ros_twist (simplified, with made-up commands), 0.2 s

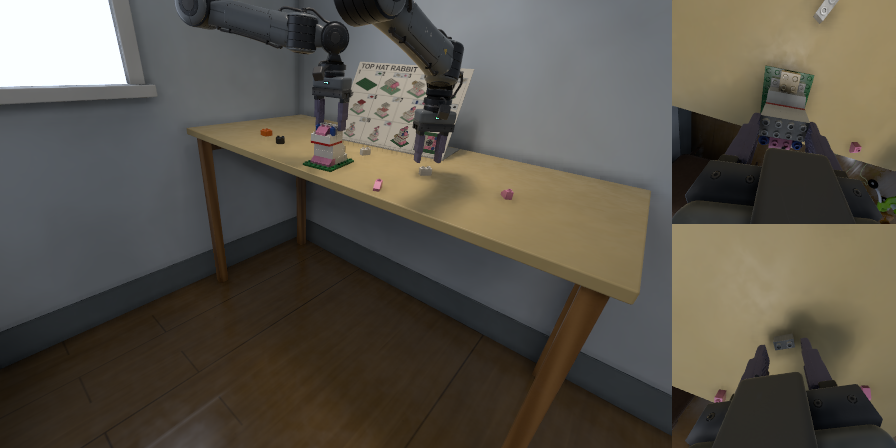R 335 -275 788, 0 0 -100, 75 -66 0, 46. L 200 -36 852, 0 0 -100, 16 -99 0, 62. Base. Camera -490 -669 1026, 67 58 -46, 67 -74 5

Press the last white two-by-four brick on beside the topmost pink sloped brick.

right_twist: {linear: {x: 0.000, y: 0.000, z: 0.000}, angular: {x: 0.00, y: 0.00, z: 0.00}}
right_gripper: {position: 0.046}
left_twist: {linear: {x: 0.000, y: -0.001, z: -0.004}, angular: {x: 0.00, y: 0.00, z: 0.00}}
left_gripper: {position: 0.053}
cmd_vel: {linear: {x: 0.000, y: 0.000}, angular: {z: 0.00}}
